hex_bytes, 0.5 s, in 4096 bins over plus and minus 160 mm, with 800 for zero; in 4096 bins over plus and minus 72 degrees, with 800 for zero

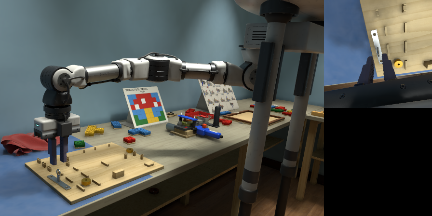R -268 311 703, 1 100 0, 64 0 77, 19. Base. Camera 397, 1 20 98, 100 -7 0

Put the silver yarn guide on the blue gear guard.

805808911800800800D43800800800
